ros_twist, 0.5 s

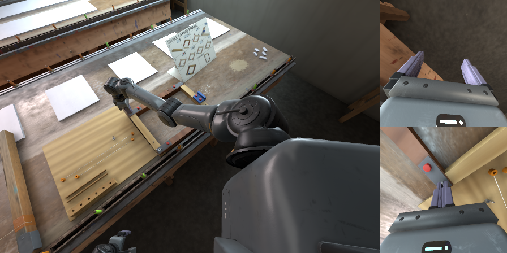R 601 -537 847, 0 -1 -100, -33 94 0, 3. L 463 128 693, 0 0 -100, 0 100 0, 94. Base. Head -83 60. Camera 168 -66 1564, 6 -49 -87, -99 -12 0

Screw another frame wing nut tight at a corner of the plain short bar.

right_twist: {linear: {x: 0.000, y: 0.000, z: 0.000}, angular: {x: -0.01, y: -0.02, z: -2.24}}
right_gripper: {position: 0.000}
left_twist: {linear: {x: 0.000, y: 0.000, z: 0.000}, angular: {x: 0.00, y: 0.00, z: 0.00}}
left_gripper: {position: 0.094}
cmd_vel: {linear: {x: 0.000, y: 0.000}, angular: {z: 0.000}}
head: {pan: 0.00, tilt: 0.00}
